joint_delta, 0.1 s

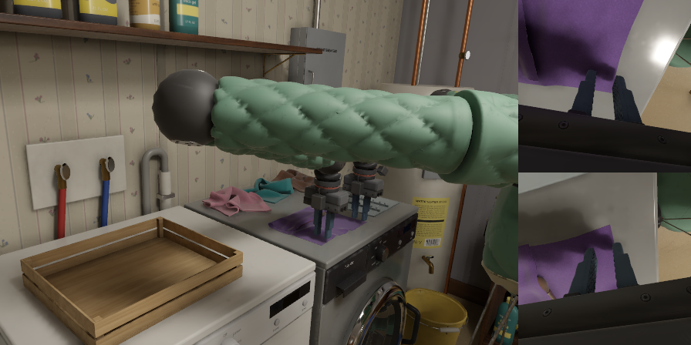R joints 91 43 -106 131 -100 78 0, 543 -101 27, 0 0 -100, -100 2 0, 22. L joints 97 40 -112 130 82 -73 -1, 551 92 27, 0 0 -100, -100 1 0, 23. Torso joints 654. Base. Camera 35 944 449, 64 -72 -26, -74 -67 4

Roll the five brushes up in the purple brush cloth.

R494499496498491496500500 L494499497498493503501500 B500500500
